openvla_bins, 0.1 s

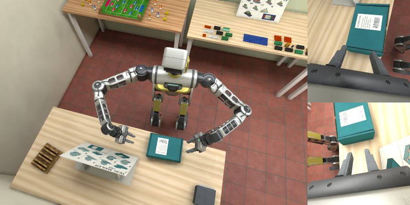R -141 245 1271, 65 43 63, -18 89 -42, 30. L 223 283 1224, -64 43 63, 16 -73 66, 60. Base. Camera 2188, -2 -43 -90

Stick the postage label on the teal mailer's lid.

128 128 128 128 128 128 71 129 128 128 128 128 128 138 128 128 128
